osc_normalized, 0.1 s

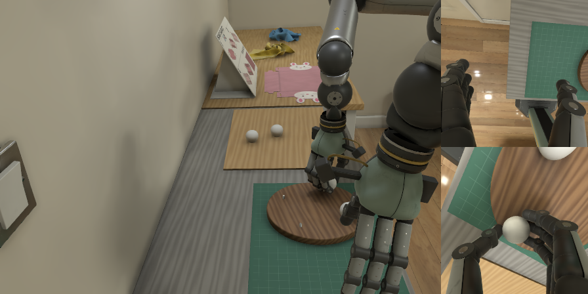R 457 -108 49, 1 0 -100, 74 67 1, 36, tips 0 -25 145, 23 20 146, 0 28 147, -23 19 146. L 485 346 221, 26 -1 -97, 0 -100 1, 126, tips 0 76 145, 23 -74 147, 0 -74 147, -23 -74 147. Base. Camera 599 802 617, 12 -88 -45, -99 -10 -7

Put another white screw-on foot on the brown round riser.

[-0.002, 0.002, 0.000, -0.004, -0.001, -0.323, 0.68, 0.000, 0.000, 0.000, 0.000, 0.000, 0.000, 0.000, 0.000, 0.000, 0.000, 0.000, 0.000, 0.000, 0.000, 0.000, 0.000, 0.000, 0.000, -1.00, 0.000, 0.000, 0.000, 0.000, 0.000, 0.000, 0.000, 0.000, 0.000, 0.000, 0.000, 0.000, 0.000, 0.000, 0.000]
